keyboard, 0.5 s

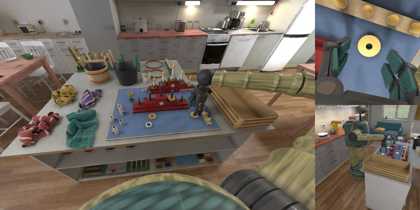R 246 523 521, -1 100 1, 12 1 -99, 70. Base. Head -20 43. Camera 592, 0 68 73, 100 0 0

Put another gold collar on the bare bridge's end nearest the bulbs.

> d2 f15 s2
